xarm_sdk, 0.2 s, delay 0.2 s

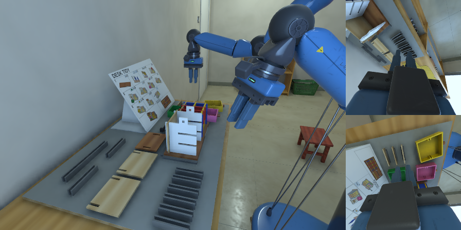R 626 -309 992, 0 0 -100, -100 0 0, 16. L 393 268 1049, 34 0 -94, -66 71 -24, 18. Base. Camera 407 724 1267, 29 -86 -42, -95 -30 -4
right.set_servo_cartesian([625.9, -308.7, 991.7, -179.8, 0.1, -90.0])
right.set_gripper_position(145)
left.set_servo_cartesian([392.6, 267.9, 1049.3, -165.5, 14.0, -133.3])
left.set_gripper_position(163)
base.move(0.0, 0.0, 0.0)

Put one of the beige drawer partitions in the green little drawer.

right.set_servo_cartesian([625.6, -308.6, 953.2, -179.9, -0.1, -89.9])
left.set_servo_cartesian([392.2, 268.0, 1010.4, -165.5, 14.0, -133.3])
base.move(-0.1, -0.1, 0.0)
